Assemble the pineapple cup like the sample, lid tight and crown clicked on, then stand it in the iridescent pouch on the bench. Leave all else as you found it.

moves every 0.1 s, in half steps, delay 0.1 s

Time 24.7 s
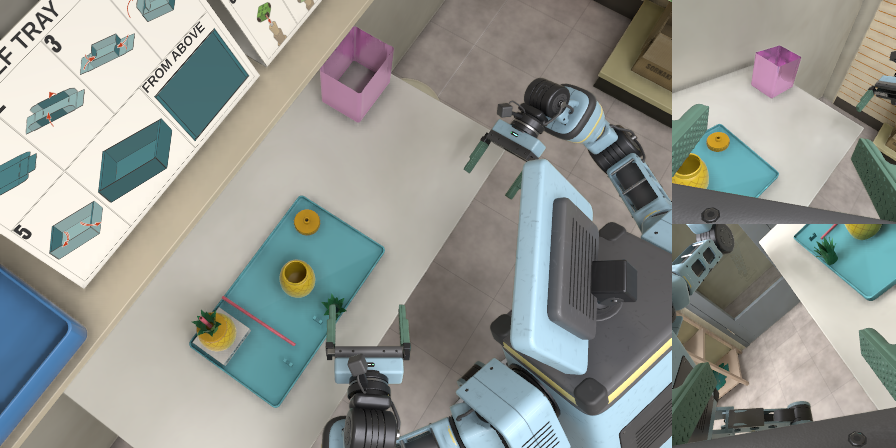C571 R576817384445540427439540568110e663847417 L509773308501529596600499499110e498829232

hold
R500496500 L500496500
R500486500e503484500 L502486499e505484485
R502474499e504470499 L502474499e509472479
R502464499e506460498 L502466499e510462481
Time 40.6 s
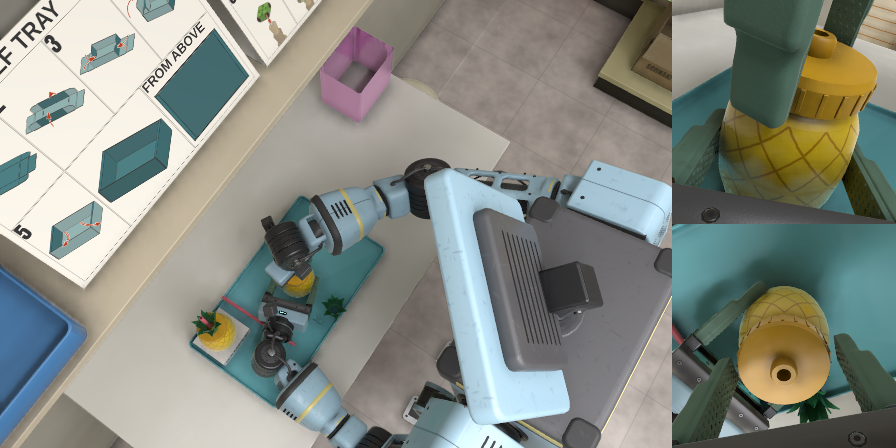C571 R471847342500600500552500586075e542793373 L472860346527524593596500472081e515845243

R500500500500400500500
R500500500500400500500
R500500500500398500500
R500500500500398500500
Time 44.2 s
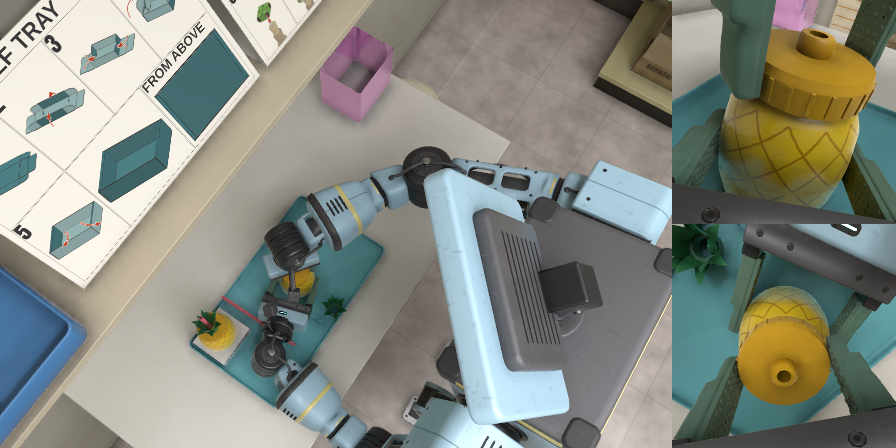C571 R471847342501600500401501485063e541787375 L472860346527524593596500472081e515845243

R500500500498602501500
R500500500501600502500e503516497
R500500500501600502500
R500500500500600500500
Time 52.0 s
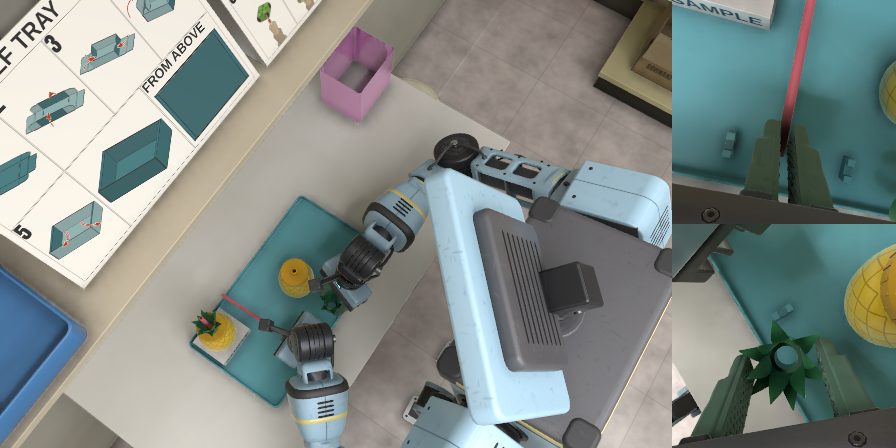C571 R491847326469593478444500583048e559806394 L467852308470593519555500583005e488824225

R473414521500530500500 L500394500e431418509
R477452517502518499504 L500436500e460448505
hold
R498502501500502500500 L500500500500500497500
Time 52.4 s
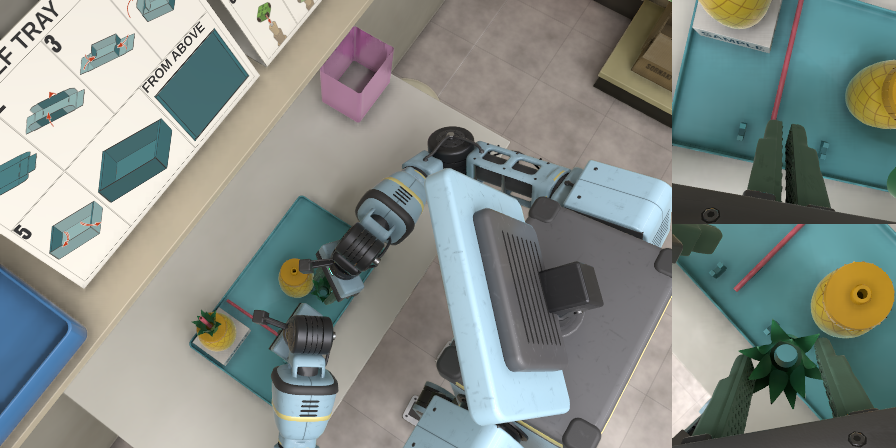C571 R487832329466593485459500591046e555800393 L467835308471594519555500583005e479813226

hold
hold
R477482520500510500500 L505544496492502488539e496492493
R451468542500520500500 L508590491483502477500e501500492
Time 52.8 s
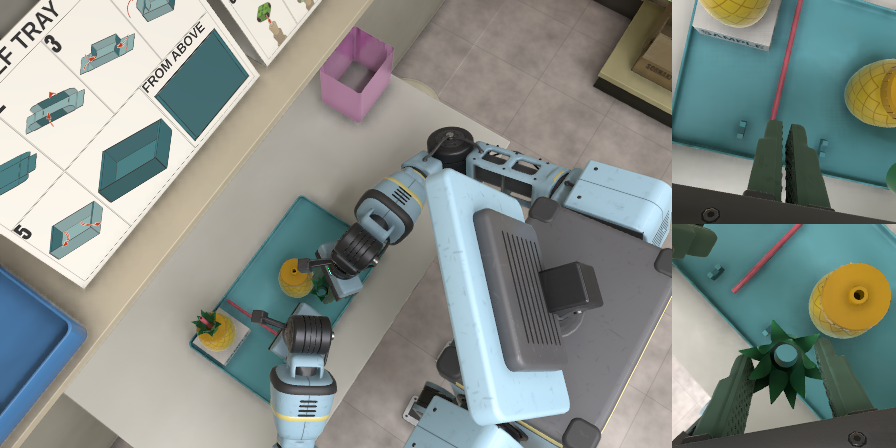C571 R486832329466593485460500592046e554800393 L467836308472594519555499583005e479812225

R432484559500528500500 L507606486482502473500
R427508562500532500500 L508596488484502475500
R453510540500520500500 L506556495490502485500
L503518500
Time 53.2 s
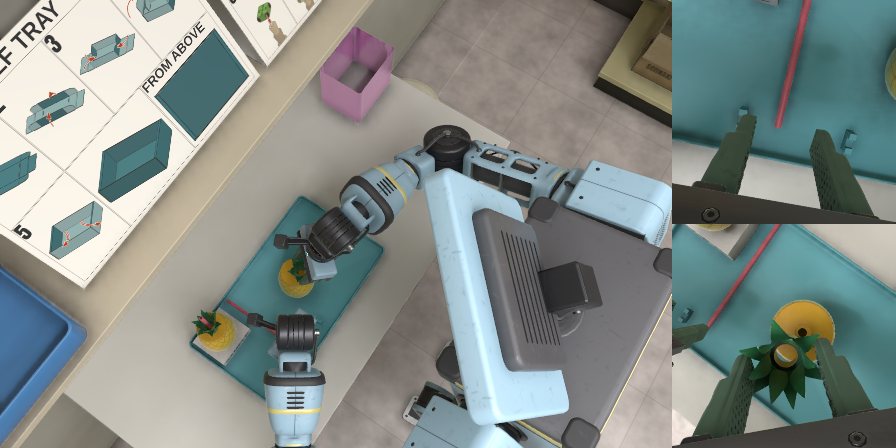C571 R472830341464593492480500598046e551796391 L469857305491599506556500583044e481816226

R500500500
hold
hold
L499500498
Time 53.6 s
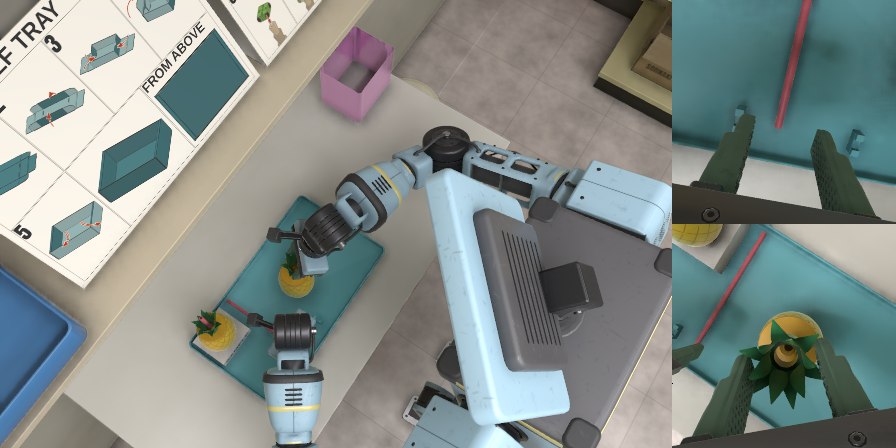C571 R471830342464593493480500598046e551796391 L469858305491599506557500582044e481816226

R497506500500500494500 L499520498500498500493
R493518498503500485500 L499556498
R492530499503500485500 L497570500
R494536500 L497552500500500500493
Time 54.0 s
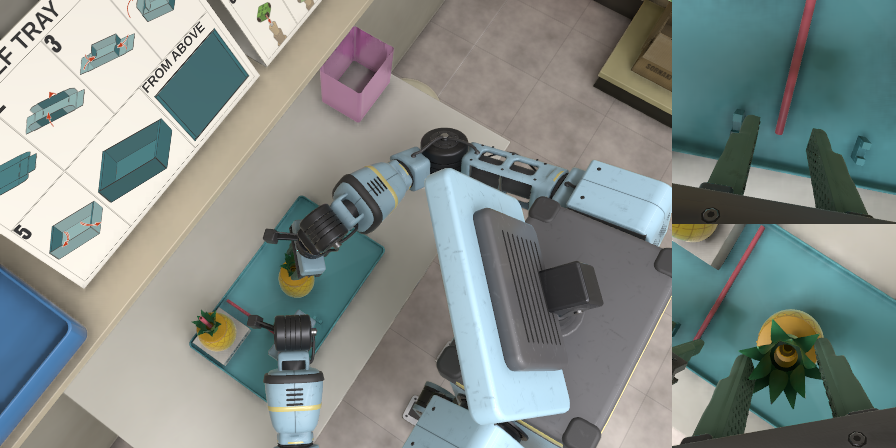C571 R470833342470595494480501598046e549795388 L469866305492599506556500583037e483819225

R498540501502500499500 L500528503
R501542502 L501512502500500500493
R501550502
R503550503 L496502501500500500493
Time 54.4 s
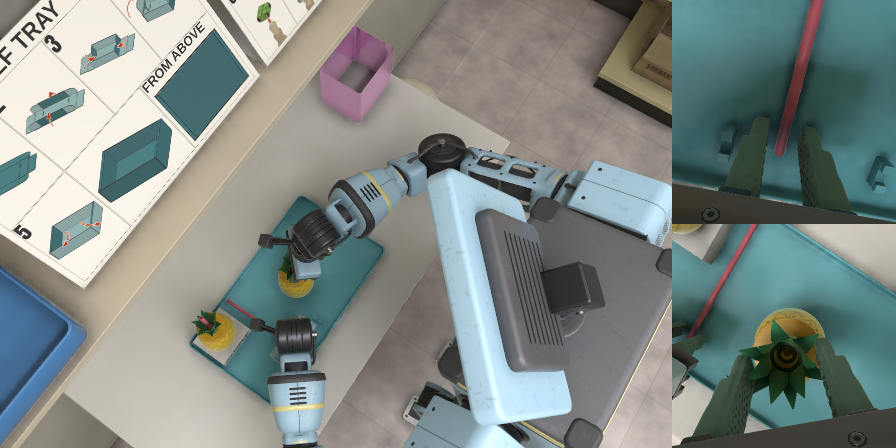C571 R470836342470595494480500598046e549796387 L469871305491599506556500583023e484820226

R501530504
R503494503 L494500502500500500494
R501476502
R500476500
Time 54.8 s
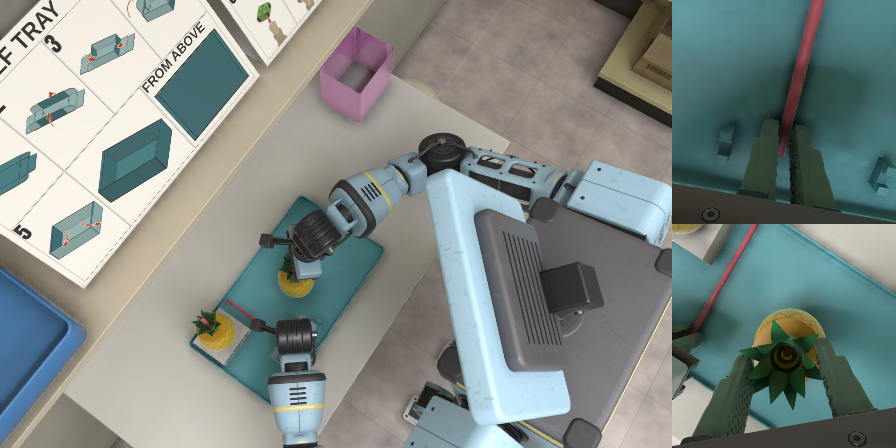C571 R470834342472596494480500598046e548795387 L468872305492599506556500583010e484820226

R500488500
hold
R500498500
L500500500500500500503
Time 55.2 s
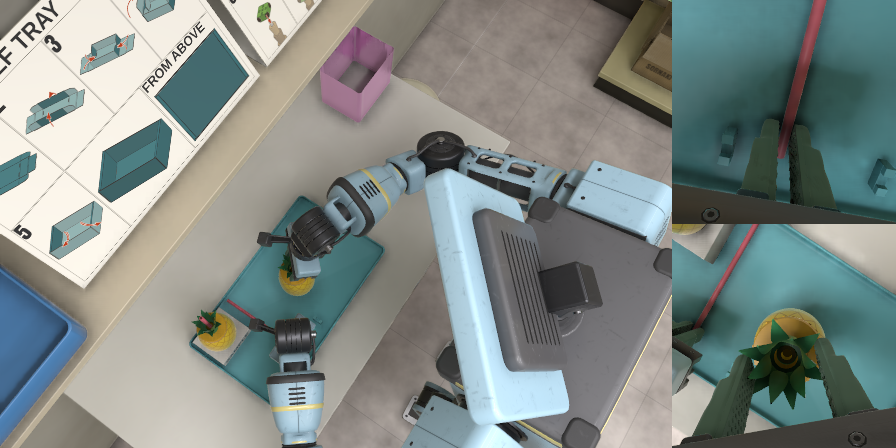C571 R470833342472596494480500598046e548794387 L468872305491599506556500583010e484820226

hold
R500502500500500500507 L502500499500500500497
R500512500 L502502499500500500497
R500520500 L500502500500500500497
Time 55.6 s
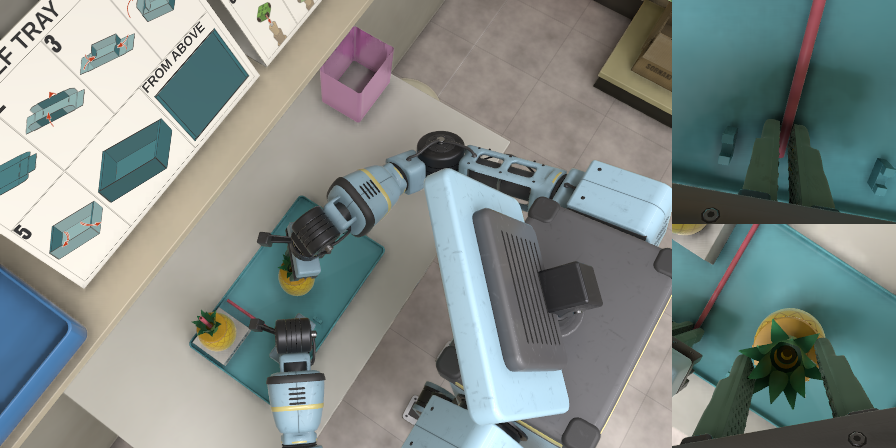C571 R470834342472596494480500598046e549795387 L468871305491599506556500583008e484820225

R500518500
R500510500500500500530
hold
hold
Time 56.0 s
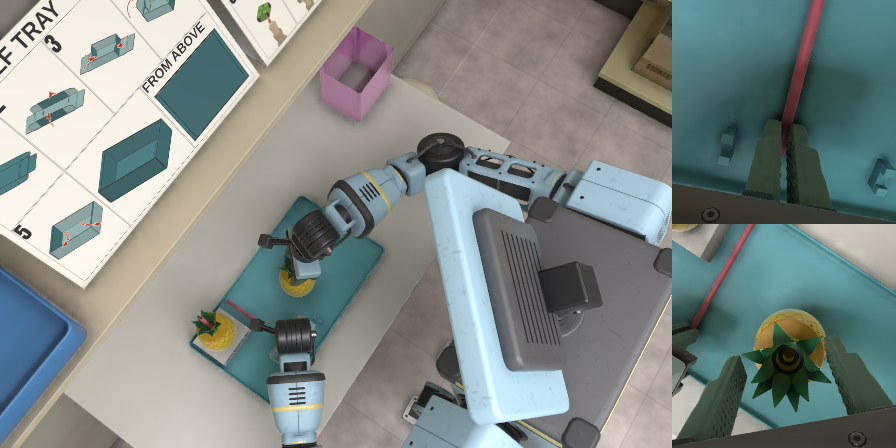C571 R470836342472596495480500598075e549796387 L468872305491599506556500583007e484820226

hold
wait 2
R507496502496500514500 L500454500
R514490504495500528500 L500410500
R521488506493502532500 L501392502
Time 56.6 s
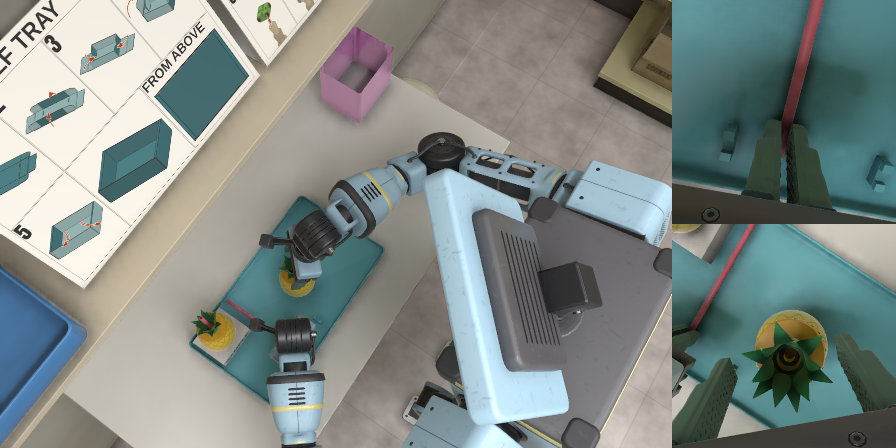C571 R471836342465593493481500598076e553799392 L468865305491599506556500583007e482817226

R521488503492500533500 L503394500e468456509
R518488503493500532500 L499394498e457432505
R515488503495500531500 L499396498e453416503
R510492502496500520500 L501400502501494492500e459412504
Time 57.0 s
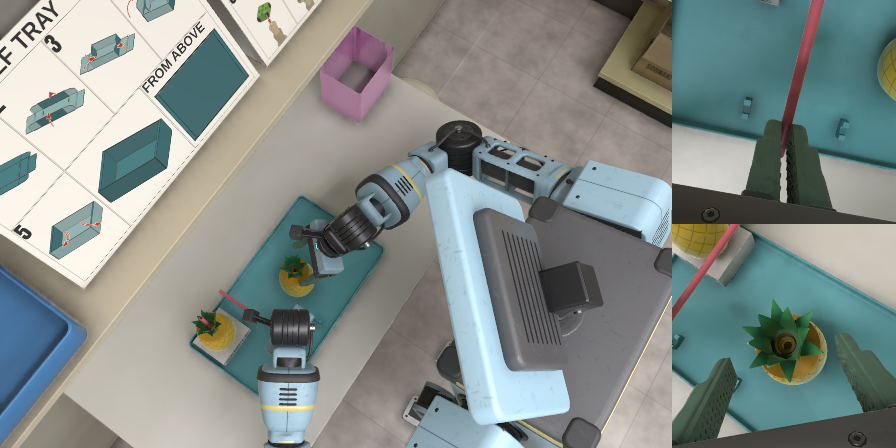C571 R476832343440579489481500598076e564805400 L468838305491599506556500583007e473803227

L505404503503490485500e466414500
L504418505506484479500e476424497
L505436506508480472500e485442492
L505440506509478471500e492462494
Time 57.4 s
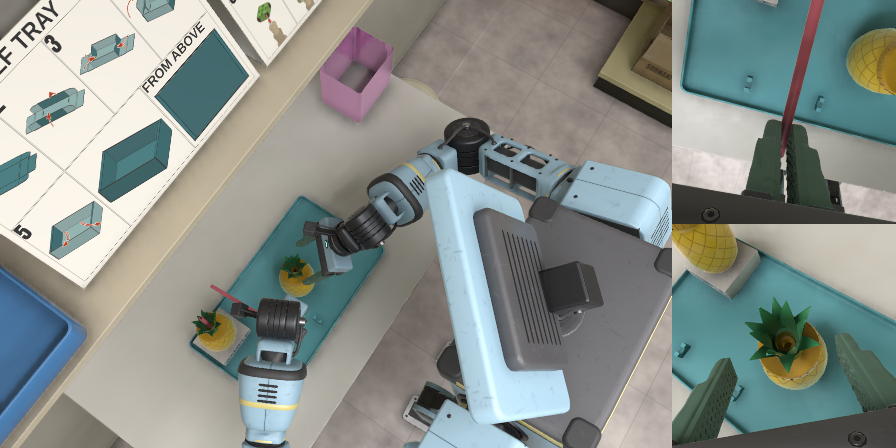C571 R476832343438578488481500598076e565806401 L469821306503600509547491588007e467786227

L508440506508478472500
L507438508508478472500
L507438508509478471500
L507438508508478472500
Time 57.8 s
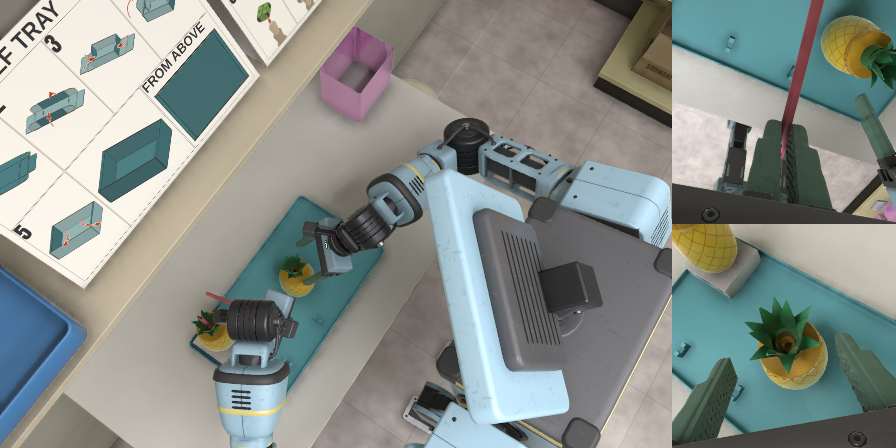C571 R476832343438578488481500598076e565806401 L471806308524595519525475594007e467783227

L505438509508478472500
L505438509508478472500
L505438509508478472500
L505436509508478472500
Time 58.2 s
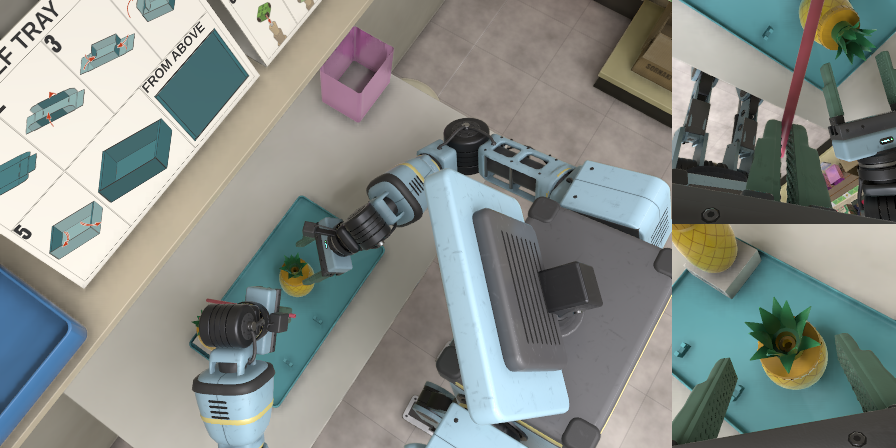C571 R476832343438578488481500598076e565806401 L472793310538588528505467594007e466780227

L505438509508478472500
L504436507509478471500
L504436507509478471500
L503438510508478472500
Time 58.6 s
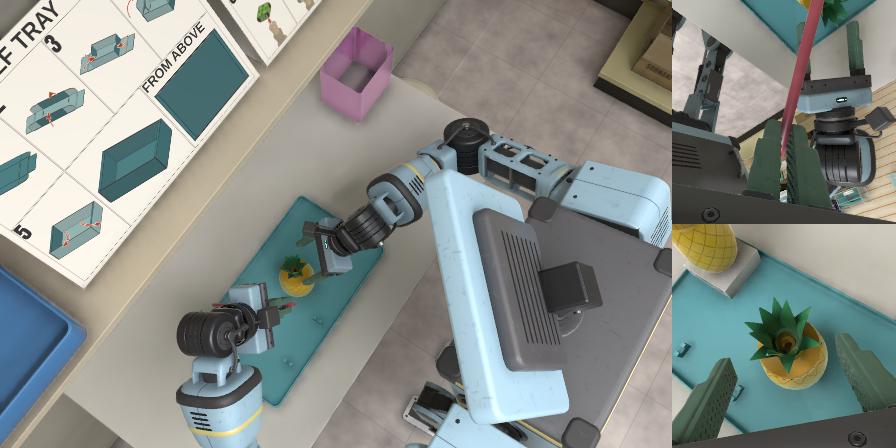C571 R476832343438578488481500598076e565806401 L473779311550576541481463591007e466778226

L503440513508478472500
L501446520508478472500
L499454527508478472500
L501464536508478472500
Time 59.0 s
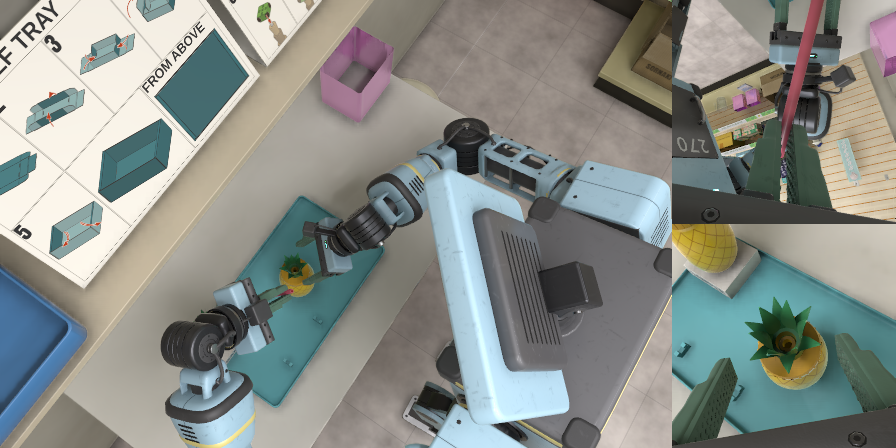C571 R476832343438578488481500598076e565806401 L473765316557560556456465582007e466776227

L501472544509478474500
L500482552511478472500
L500490558509478471500
L497500558508478472500
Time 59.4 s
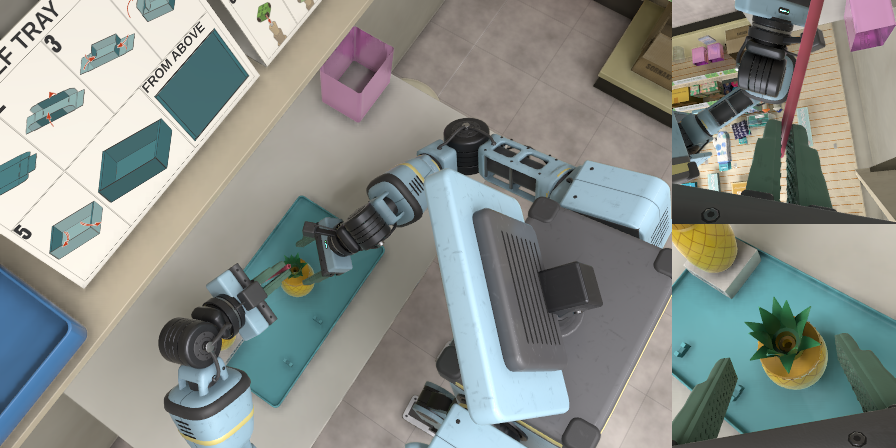C571 R476832343438578488481500598076e565806401 L473761325558545568438470573007e466780229

L496508554508478472500
L498518547508478472500
L498526541508478472500
L497534534508478472500
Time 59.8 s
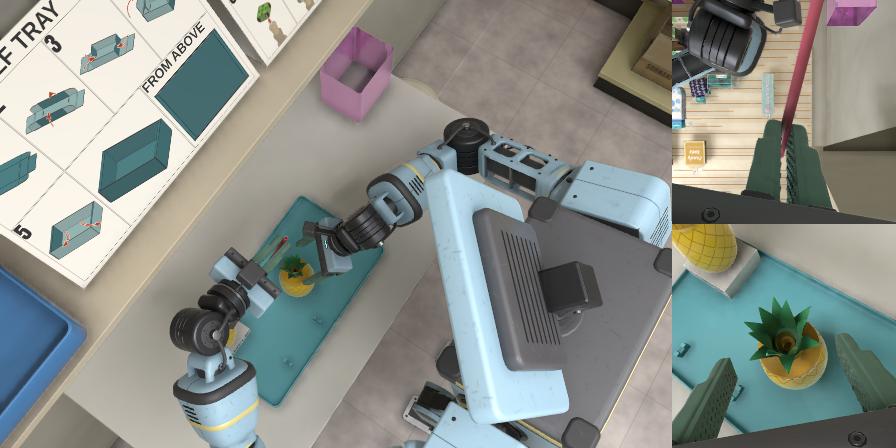C571 R476832343438578488481500598076e565806401 L472763337553529580421482559007e467787230

L497542527509478474500
L494548521509478474500
L494548518509478474500
L498530510504486483500
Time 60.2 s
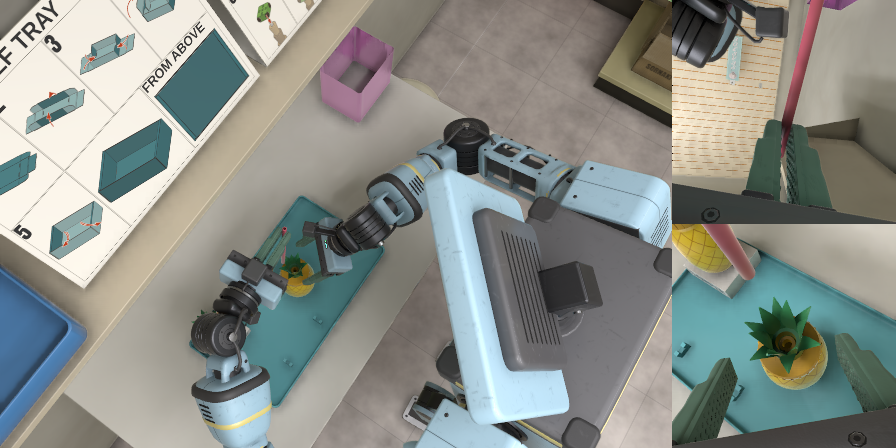C571 R476832343438578488481500598076e565806401 L471774343542512590409498542007e471796225

L500510503
L500500500500500500500
hold
L500506500
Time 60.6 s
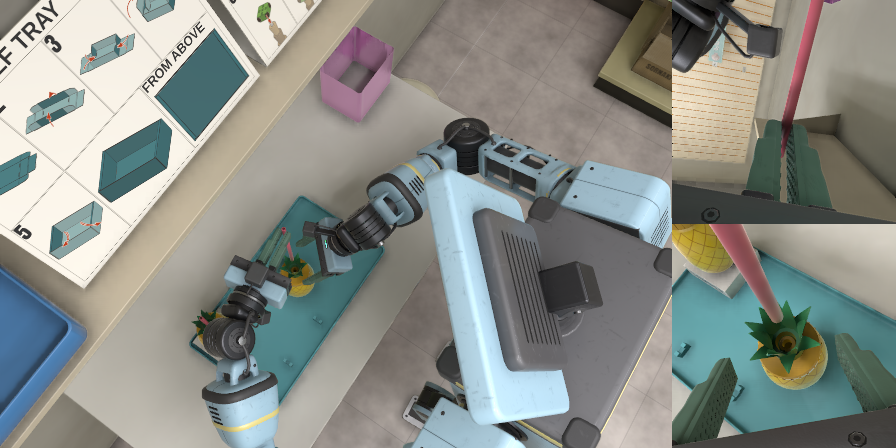C571 R476832343438578488481500598076e565806401 L471776343540510591408500540007e471797225

L502538499
L503570497
L500576497
L500566500
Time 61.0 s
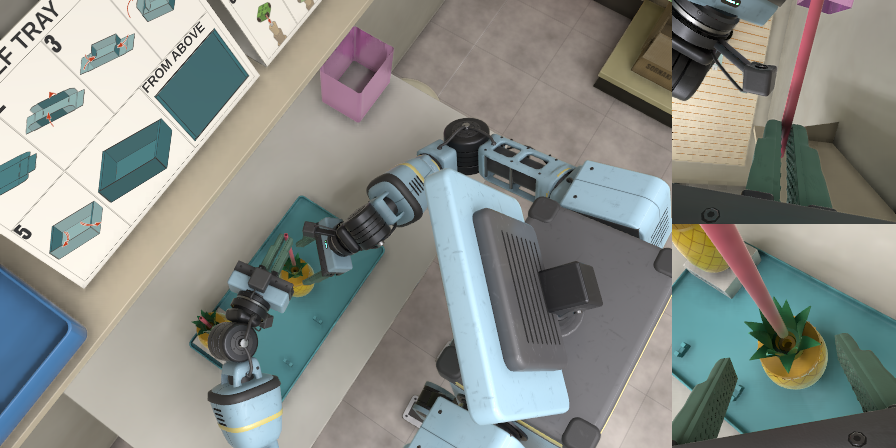C571 R476832343438578488481500598076e565806401 L472788343540510591409500540007e474803223

L500540500
hold
hold
hold
L500502497
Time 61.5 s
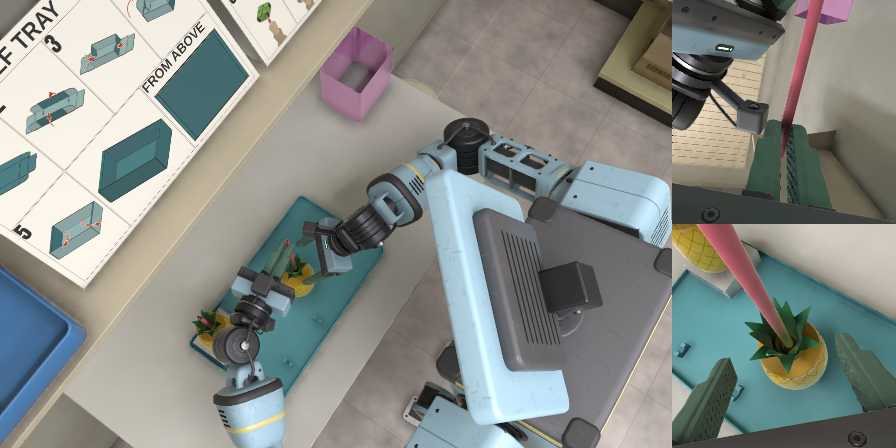C571 R476832343438578488481500598076e565806401 L472793343540510591409500540007e475805223

L500504497
L500506497
L499508498
L497510500
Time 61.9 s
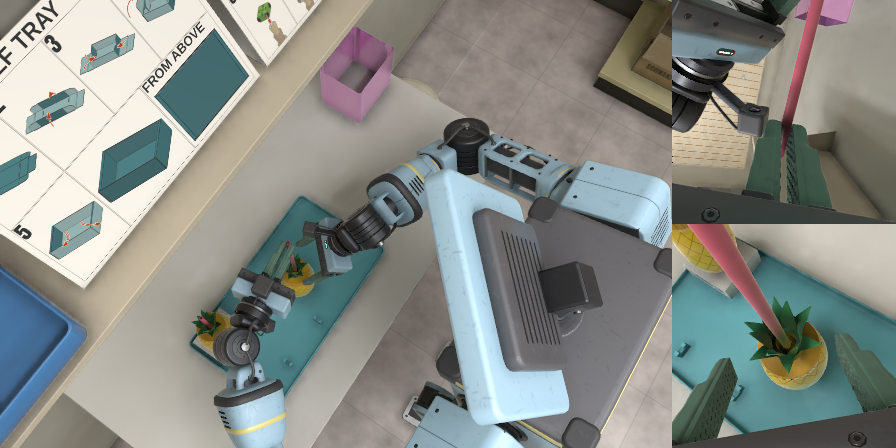C571 R476832343438578488481500598076e565806401 L472794342540511591409500540007e476806222

L500510500
hold
L501502502
hold
hold
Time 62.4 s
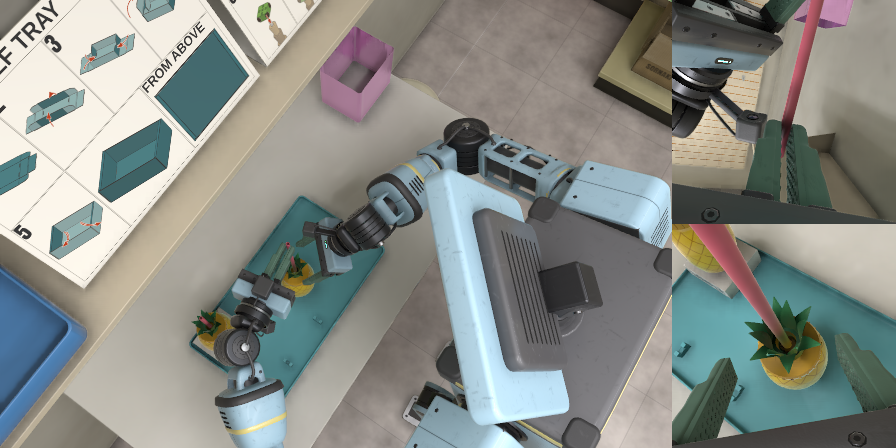C571 R476832343438578488481500598076e565806401 L472795343540511591409500540007e476806222

L500534500
L500568500
L498580501
L498578501
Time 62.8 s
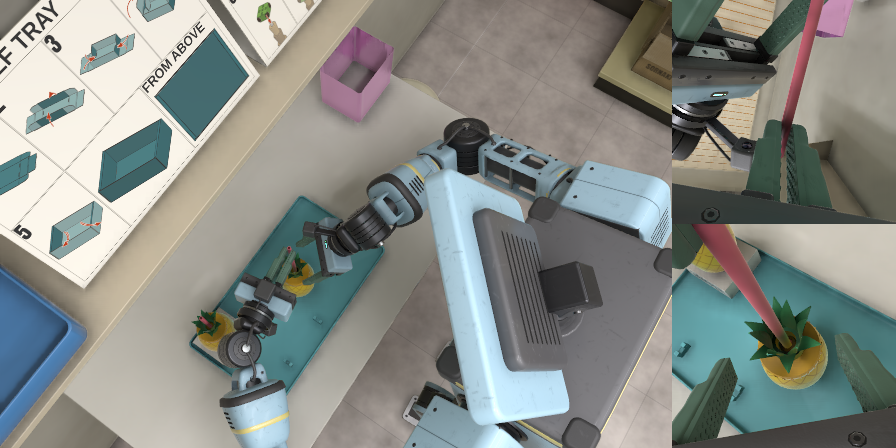C571 R476832343438578488481500598076e565806401 L471809343540510591409500540007e479812222

L498580501
L498576501
L500550500
L500522500500500500528
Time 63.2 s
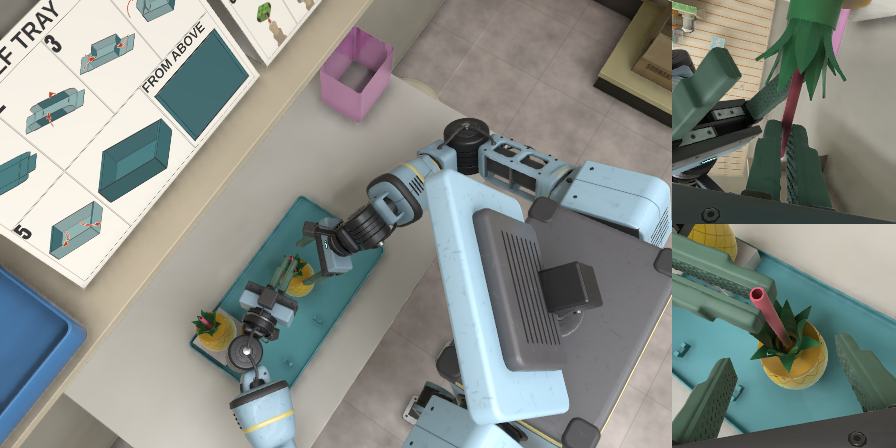C571 R476832343438578488481500598076e565806401 L471822343540510591409500540007e483818224

L499506498
hold
L500500500
hold
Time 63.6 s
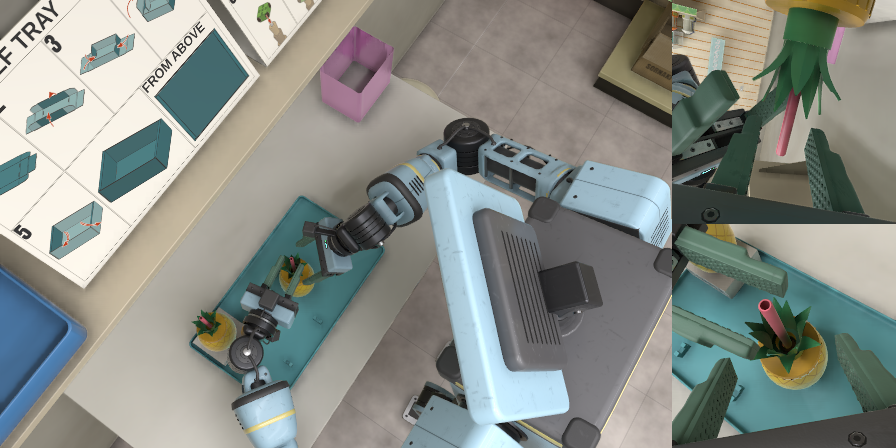C571 R476832343438578488481500598076e565806401 L471823343540510591409500540035e484819224

hold
R497512500504500486500 L489486462500500500525
R494526500507500471500 L479474423
R486540496507500468500 L487472405e516476423
R483550496505500472500 L504474407
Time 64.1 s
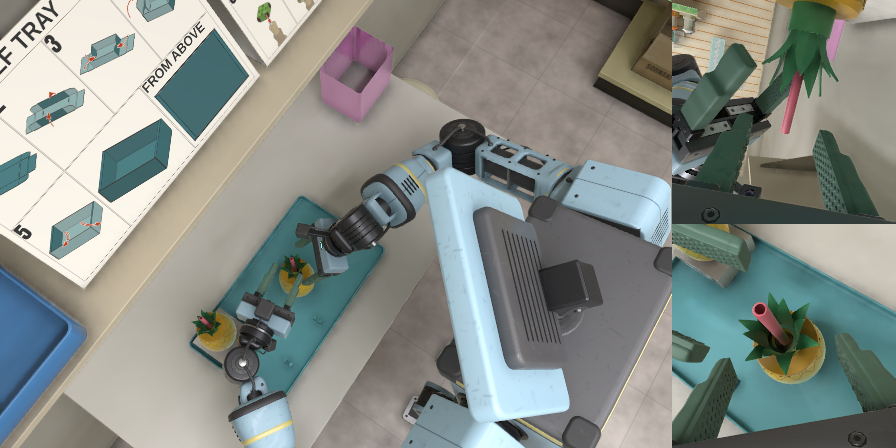C571 R475836343450586490481500598076e559803397 L469819332540511591408500540060e485815212

R482550497503500485500 L513474407
R480542498 L514476415
R489526499 L511486448
L504494483
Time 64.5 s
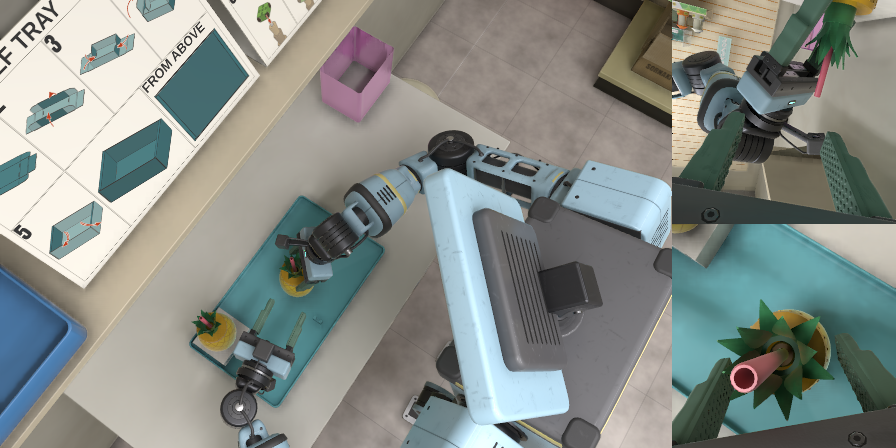C571 R471846342459591492481500598076e556804392 L471814312540511591408500540060e490807197

hold
R500502500500500500493
hold
R500500500
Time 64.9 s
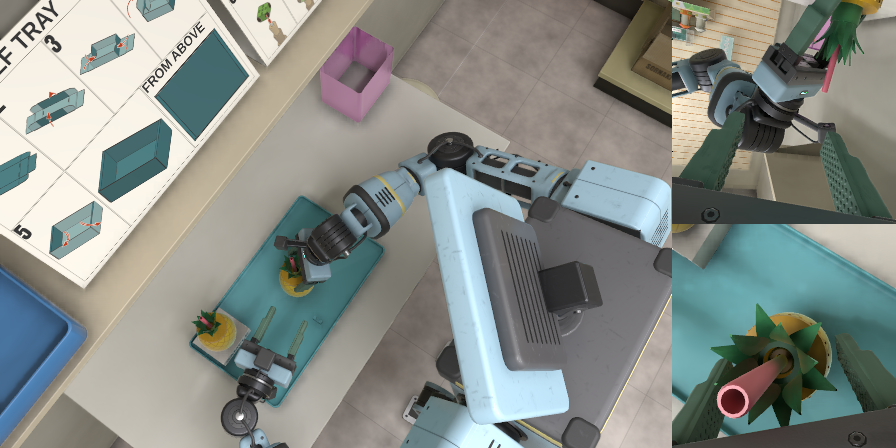C571 R471846342458591492481500598069e556805392 L471814312540510591408500540060e490807197

R500500500500500500493
hold
R500500500500500500493
hold
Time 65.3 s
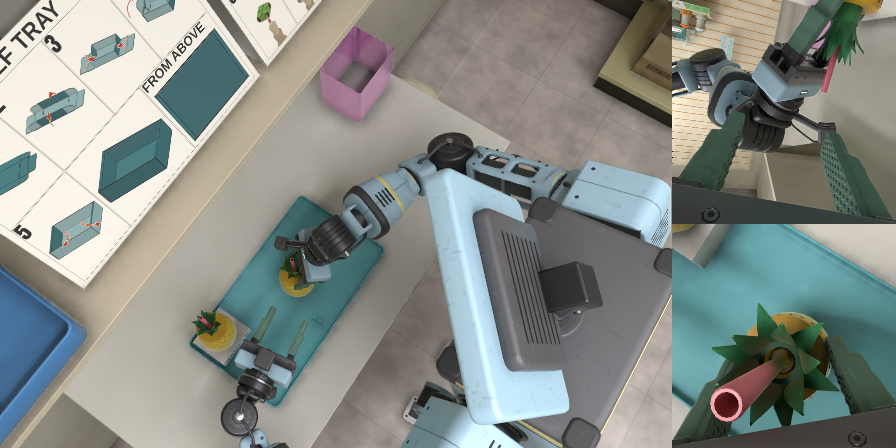C571 R471846342458591492481500598063e556804392 L471814312540510591408500540060e490807197

hold
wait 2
R504462517500504500500
R511428541500508500500
R518428567500512500500
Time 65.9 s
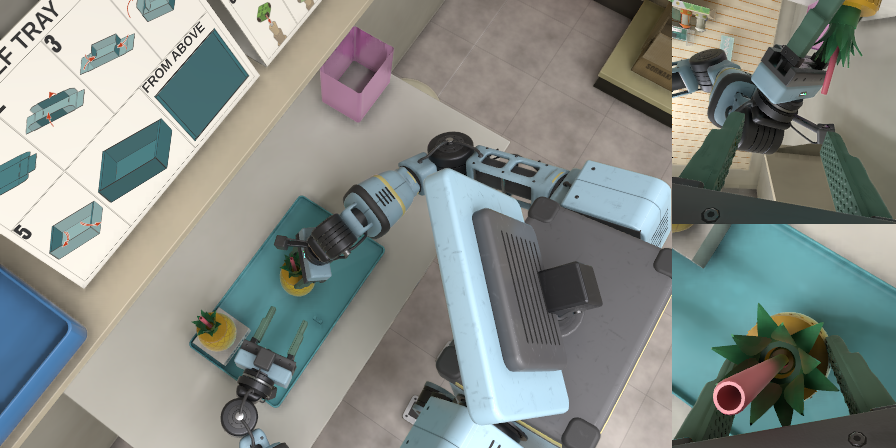C571 R471841345458590493483500599063e557801395 L471814312540510591408500540060e490807197

R523450585500516500500
R524456593500518500500
R525458594500518500500
R525456594500518500500
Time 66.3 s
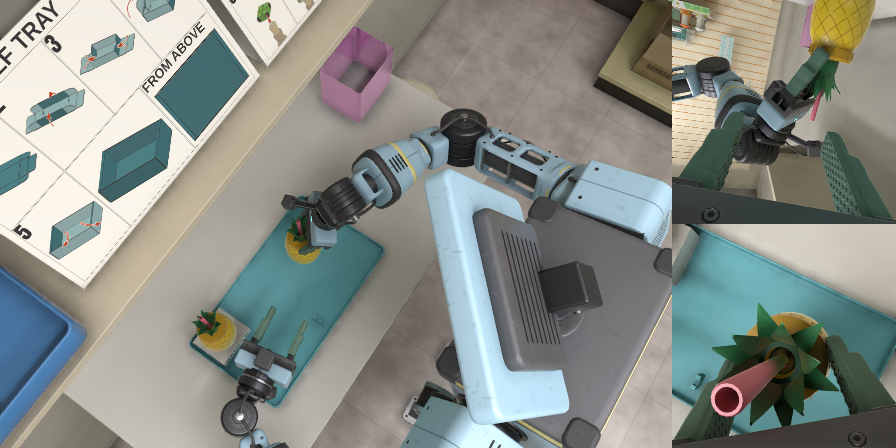C571 R476829364458591498495500600063e565796406 L471814312540510591408500540060e490807197

R525456594500518500500
R525458594500518500500
R525460594500518500500
R527460596500518500500
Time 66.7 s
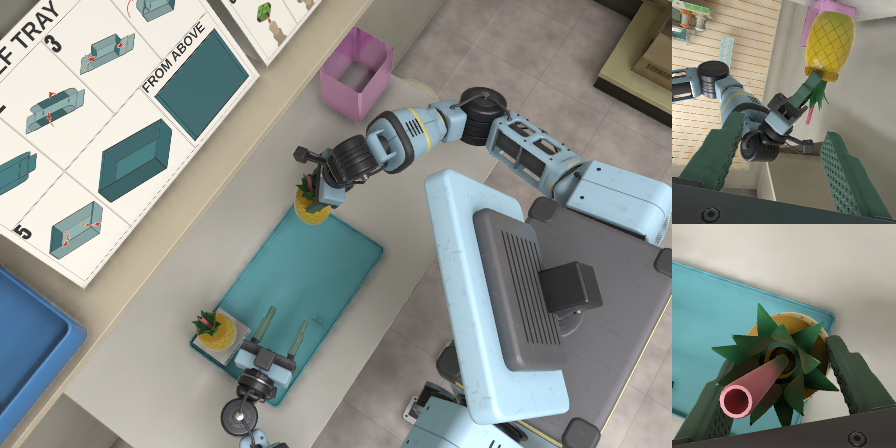C571 R482820385458590503509501600063e573791415 L471814312540510591408500540060e490807197

R528464597502518499500
R526468599500518500500
R526472599500520500500
R528476600500518500500
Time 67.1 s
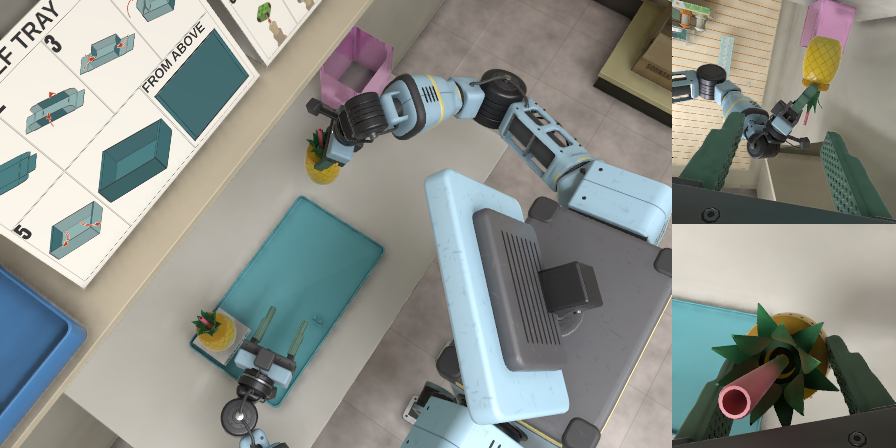C571 R489812409459591510525500597063e582787421 L471814312540510591408500540060e490807197

R528478600500518500500
R529480602500518500500
R529482602500518500500
R527484603501518502500
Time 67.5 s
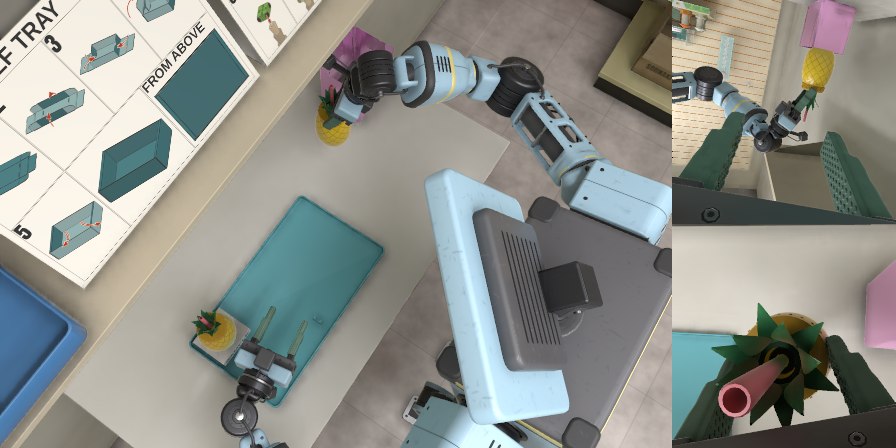C571 R494808429461591515536501593063e589783425 L471814312540510591408500540060e490807197

R526488601503520500500
R528488600502520499500
R529486602500518500500
R529486602501518502500
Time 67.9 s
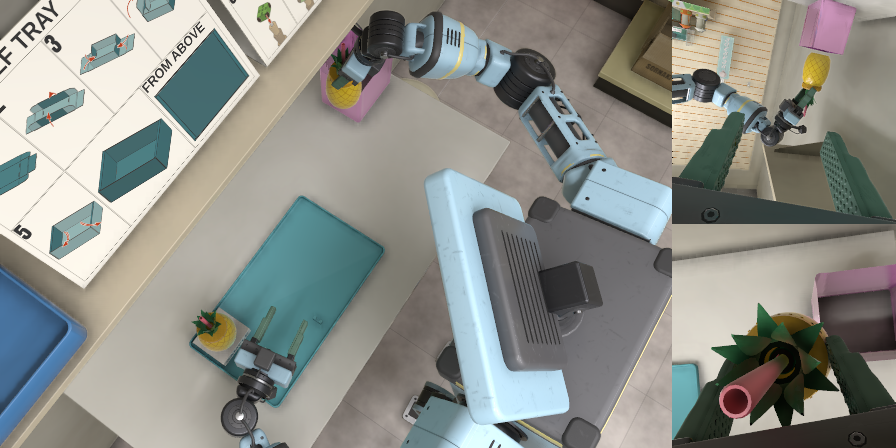C571 R501805452464591521549500587063e592780427 L471814312540510591408500540060e490807197

R527488596501516502500
R517492557500510500500
hold
R499498498
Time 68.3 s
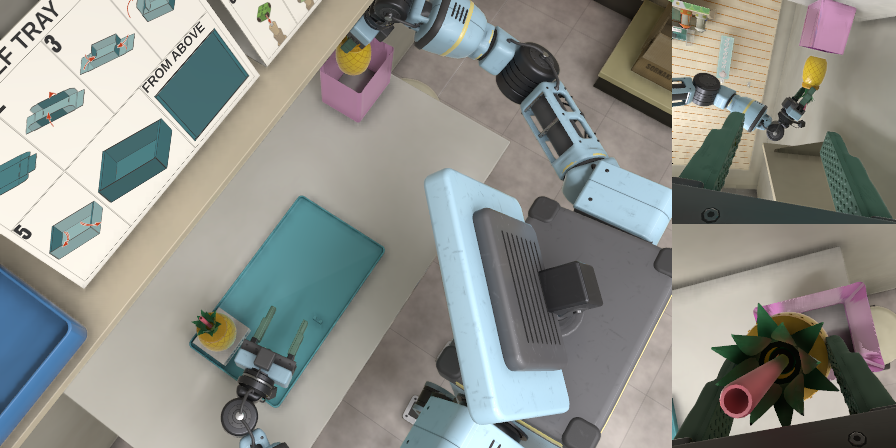C571 R505803468465591524558500582063e592777427 L471814312540510591408500540060e490807197

hold
hold
R510526531
R518556555501500502500
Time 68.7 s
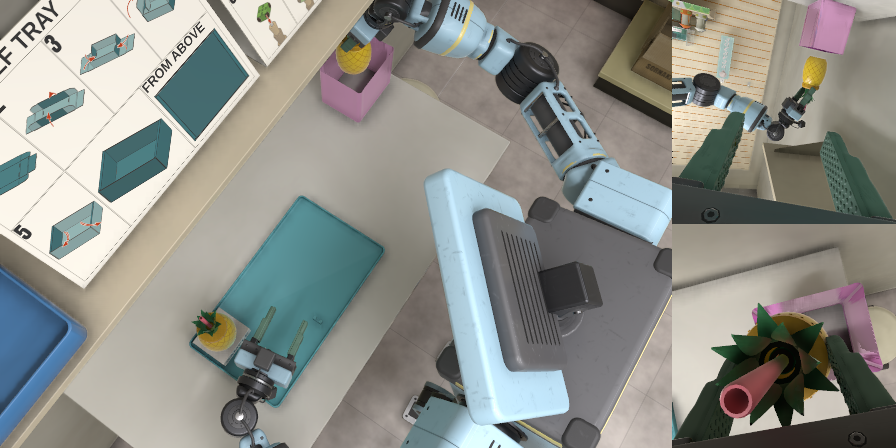C571 R505803469465591524557500582063e592778427 L471814312540510591408500540060e490807197

R514582544
R504594517
R501600502
R500600500
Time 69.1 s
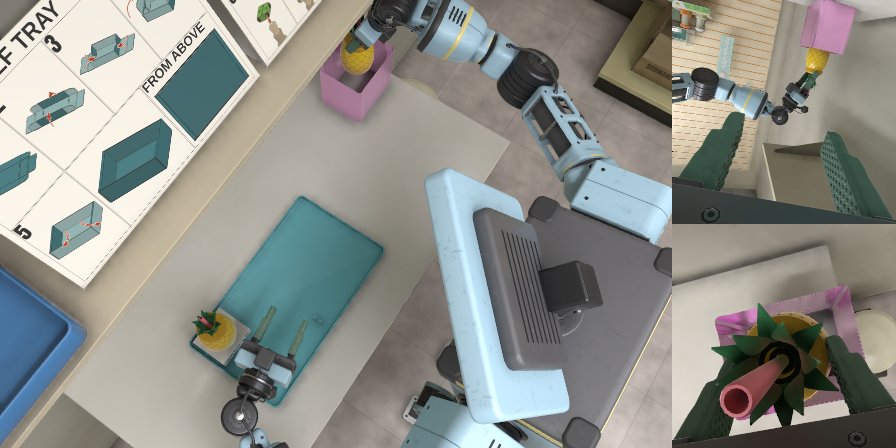C571 R508825476465590525557500582063e594786427 L471814312540510591408500540060e490807197

R500600500 L500500500
R499596498
R499572498
R499542498
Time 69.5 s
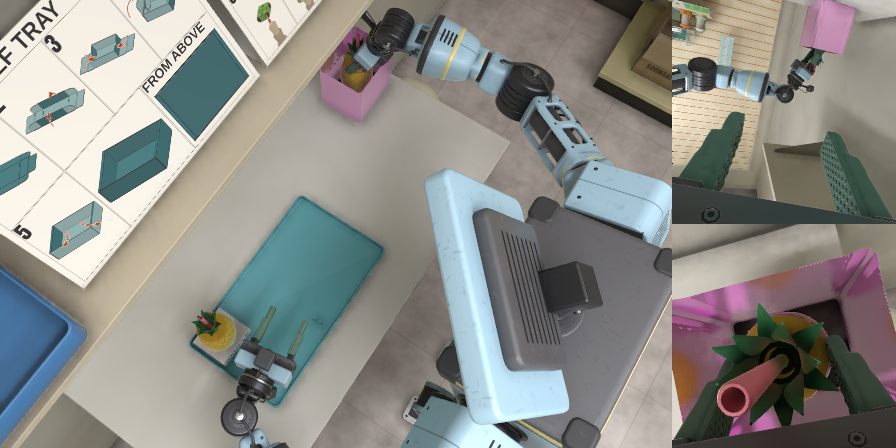C571 R508846476465590524558500582063e594794424 L471814312540510591408500540060e490807197

R500516500
hold
hold
hold
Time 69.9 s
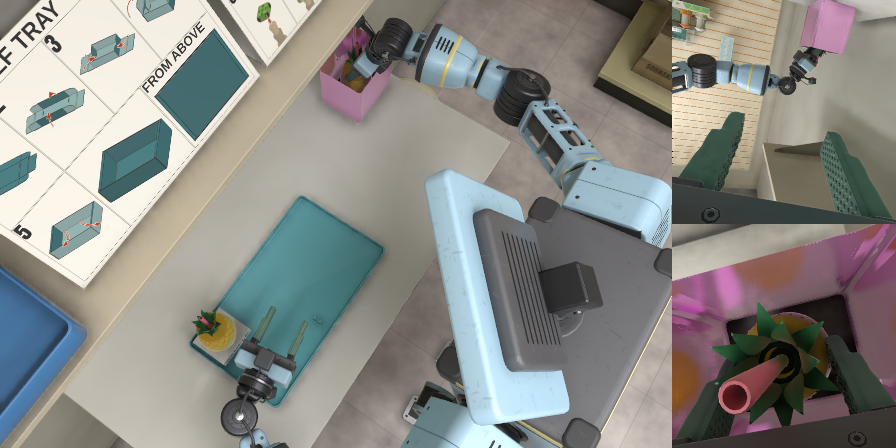C571 R508847476465590525557500582063e593794424 L471814312540510591408500540060e490807197

R500506500
R500512500500500500514
hold
hold
hold
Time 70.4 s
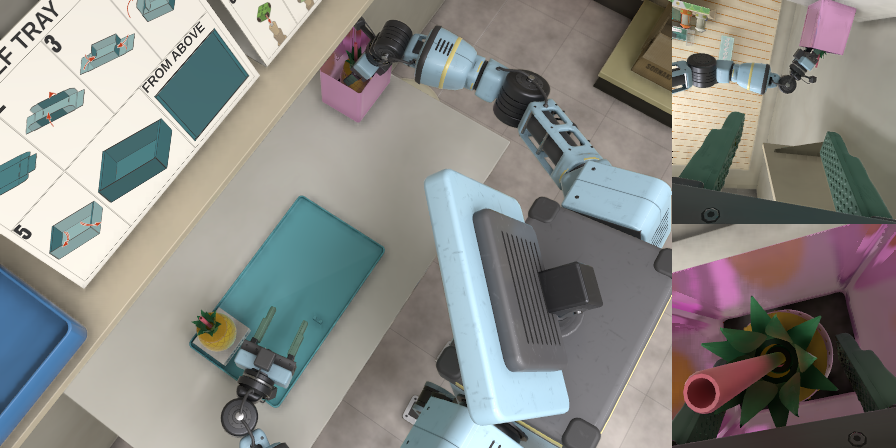C571 R508849476465590525557500582077e593795424 L471814312540510591408500540060e490807197

R503492497
R515468490
R525440484
R530426480
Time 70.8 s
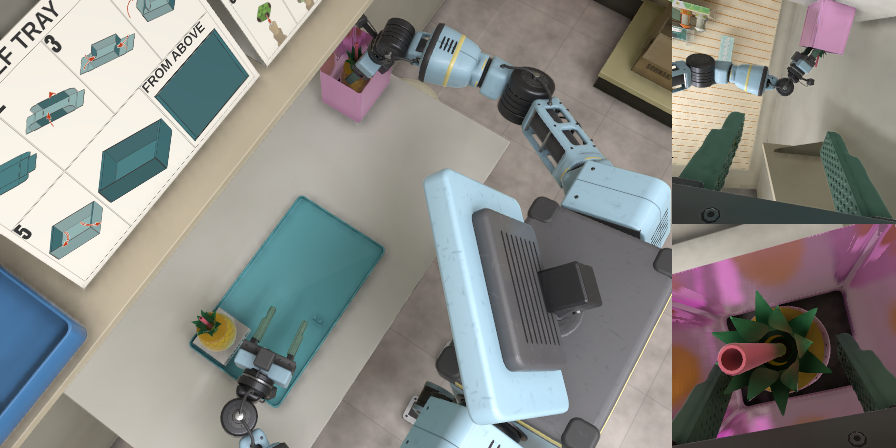C571 R511842474465590525558500582077e599793426 L471814312540510591408500540060e490807197

R530424480
R529424478
R529424478499500498528
R530428480
